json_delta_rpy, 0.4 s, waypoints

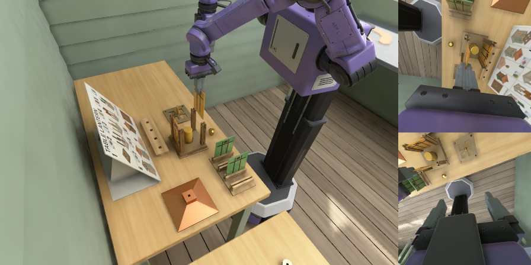R 395 -155 389, 0 0 -100, 0 -100 0, 94. L 473 6 286, 0 0 -100, 99 14 0, 2. Base. Camera 708 697 806, -23 -66 -72, -95 31 2

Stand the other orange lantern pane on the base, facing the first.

{"right": {"position": {"x": 0.3, "y": -0.1, "z": -0.2}}, "left": {"position": {"x": 0.4, "y": 0.9, "z": -80.9}, "rotation": {"roll": 0.0, "pitch": -0.1, "yaw": 0.1}, "grip": 0.00}, "base": {"forward": -0.2, "left": 0.0, "turn_left": 0.0}}
